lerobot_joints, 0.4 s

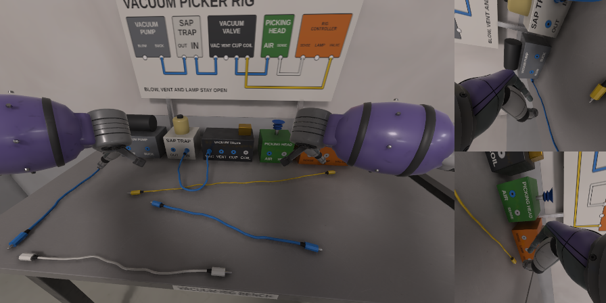R joints 134 44 -100 100 38 -89 40, 644 -285 100, 8 -69 -72, 100 7 5, 9, tips 15 30 124, 15 64 125, 6 43 74, -10 40 66. L joints 147 51 -118 102 44 -84 46, 618 364 101, -1 70 -72, -100 -6 -5, 9, tips 15 -30 124, 15 -64 126, 6 -44 74, -10 -40 66. Torso joints 272. Base. Head 0 31. Camera 216 0 377, 86 0 -51, 0 -100 0
{"right_j1.pos": 134.0, "right_j2.pos": 43.6, "right_j3.pos": -99.8, "right_j4.pos": 99.5, "right_j5.pos": 38.1, "right_j6.pos": -89.4, "right_j7.pos": 39.6, "right_grip.pos": 9, "right_thumb_x.pos": 14.9, "right_thumb_y.pos": 29.8, "right_thumb_z.pos": 124.2, "right_index_x.pos": 15.2, "right_index_y.pos": 63.9, "right_index_z.pos": 125.5, "right_middle_x.pos": 6.4, "right_middle_y.pos": 43.5, "right_middle_z.pos": 74.2, "right_ring_x.pos": -10.3, "right_ring_y.pos": 40.4, "right_ring_z.pos": 66.2, "left_j1.pos": 147.1, "left_j2.pos": 50.6, "left_j3.pos": -117.6, "left_j4.pos": 101.6, "left_j5.pos": 43.8, "left_j6.pos": -84.4, "left_j7.pos": 45.8, "left_grip.pos": 9, "left_thumb_x.pos": 15.1, "left_thumb_y.pos": -29.8, "left_thumb_z.pos": 124.3, "left_index_x.pos": 15.2, "left_index_y.pos": -64.2, "left_index_z.pos": 125.5, "left_middle_x.pos": 6.1, "left_middle_y.pos": -43.6, "left_middle_z.pos": 74.4, "left_ring_x.pos": -9.8, "left_ring_y.pos": -40.1, "left_ring_z.pos": 66.3, "t1.pos": 271.7, "forward.pos": 0.0, "left.pos": 0.0, "turn_left.pos": 0.0, "pan.pos": 0.1, "tilt.pos": 31.0}

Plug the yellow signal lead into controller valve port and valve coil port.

{"right_j1.pos": 133.9, "right_j2.pos": 43.6, "right_j3.pos": -99.8, "right_j4.pos": 99.4, "right_j5.pos": 38.1, "right_j6.pos": -89.3, "right_j7.pos": 39.5, "right_grip.pos": 9, "right_thumb_x.pos": 14.5, "right_thumb_y.pos": 29.6, "right_thumb_z.pos": 124.3, "right_index_x.pos": 15.0, "right_index_y.pos": 64.4, "right_index_z.pos": 125.5, "right_middle_x.pos": 6.4, "right_middle_y.pos": 43.3, "right_middle_z.pos": 73.9, "right_ring_x.pos": -10.3, "right_ring_y.pos": 40.3, "right_ring_z.pos": 66.6, "left_j1.pos": 147.0, "left_j2.pos": 50.5, "left_j3.pos": -117.6, "left_j4.pos": 101.4, "left_j5.pos": 43.8, "left_j6.pos": -84.3, "left_j7.pos": 45.8, "left_grip.pos": 9, "left_thumb_x.pos": 15.2, "left_thumb_y.pos": -29.8, "left_thumb_z.pos": 124.3, "left_index_x.pos": 15.5, "left_index_y.pos": -63.9, "left_index_z.pos": 125.6, "left_middle_x.pos": 6.1, "left_middle_y.pos": -43.5, "left_middle_z.pos": 74.5, "left_ring_x.pos": -9.8, "left_ring_y.pos": -40.9, "left_ring_z.pos": 65.6, "t1.pos": 271.7, "forward.pos": -0.5, "left.pos": -64.1, "turn_left.pos": 2.2, "pan.pos": 0.1, "tilt.pos": 31.0}
